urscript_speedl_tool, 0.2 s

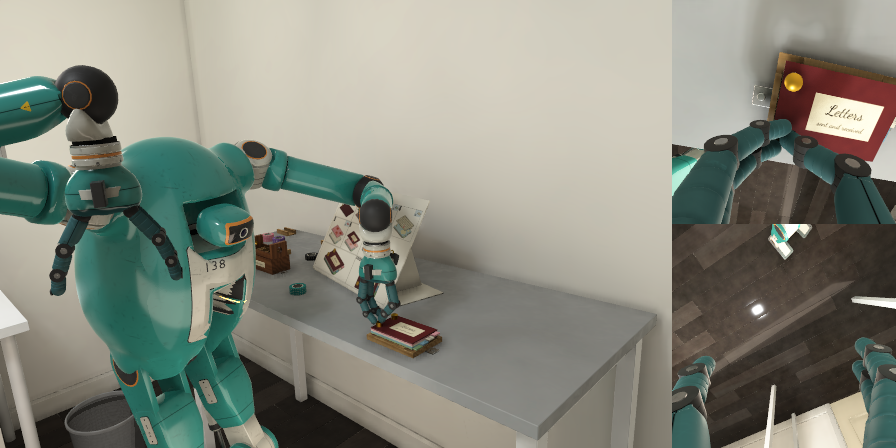R -305 215 656, 1 100 0, 96 -1 28, 126, tips 0 -75 146, 12 74 147, -12 74 147. L 69 487 1081, 0 100 0, 78 0 -63, 0, tips 0 5 143, 12 -1 144, -12 -9 146. Base. Camera 539, -1 24 97, 100 6 0

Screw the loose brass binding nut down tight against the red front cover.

speedl(in_tool([0.000, 0.000, 0.000, 0.00, 0.00, 0.00]), a=5) # right
rq_move(0) # right
set_thumb([0.000, 0.000, 0.000]) # right
set_index([0.000, 0.000, 0.000]) # right
set_middle([0.000, 0.000, 0.000]) # right
speedl(in_tool([-0.005, 0.000, 0.001, -0.03, 0.02, 2.06]), a=5) # left
rq_move(255) # left
set_thumb([0.000, 0.000, 0.000]) # left
set_index([0.000, 0.000, 0.000]) # left
set_middle([0.000, 0.000, 0.000]) # left
set_base([0.000, 0.000, 0.00])
